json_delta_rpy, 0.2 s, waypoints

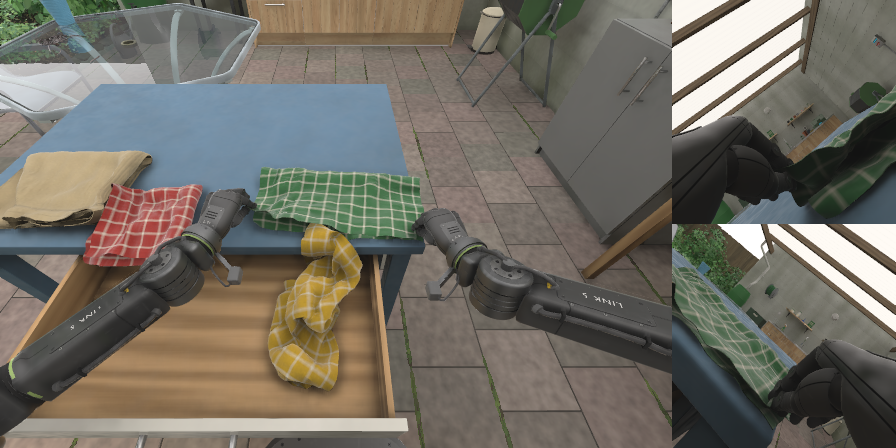R 500 -166 803, 57 17 -80, 77 23 59, 0, tips 12 40 104, 18 44 106, 4 38 105, -10 39 103, -23 40 92. L 537 173 834, 73 -24 -64, -61 20 -77, 0, tips 10 -37 105, 19 -41 105, 3 -43 107, -10 -38 102, -23 -40 92. Base. Head 0 50. Camera 129 0 1263, 64 0 -77, 0 -100 0

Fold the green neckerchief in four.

{"right": {"position": {"x": 0.1, "y": 0.5, "z": -1.8}, "rotation": {"roll": -0.1, "pitch": -0.2, "yaw": -0.2}, "thumb": {"thumb_x": 2.4, "thumb_y": 15.2, "thumb_z": -6.7}, "index": {"index_x": -1.7, "index_y": -12.6, "index_z": -5.1}, "middle": {"middle_x": 0.4, "middle_y": -4.0, "middle_z": -1.7}, "ring": {"ring_x": 0.0, "ring_y": -0.1, "ring_z": 0.0}, "little": {"little_x": 0.1, "little_y": 0.0, "little_z": 0.0}}, "left": {"position": {"x": 0.1, "y": -0.1, "z": -0.3}, "rotation": {"roll": 0.0, "pitch": 0.1, "yaw": 0.0}, "thumb": {"thumb_x": 4.3, "thumb_y": -15.5, "thumb_z": -6.9}, "index": {"index_x": -2.5, "index_y": 9.4, "index_z": -4.6}, "middle": {"middle_x": 0.3, "middle_y": 6.5, "middle_z": -3.1}, "ring": {"ring_x": 0.0, "ring_y": -0.5, "ring_z": 0.0}, "little": {"little_x": 0.2, "little_y": -0.8, "little_z": -0.3}}, "base": {"forward": 0.5, "left": -0.1, "turn_left": 0.0}, "head": {"pan": -0.2, "tilt": 0.0}}
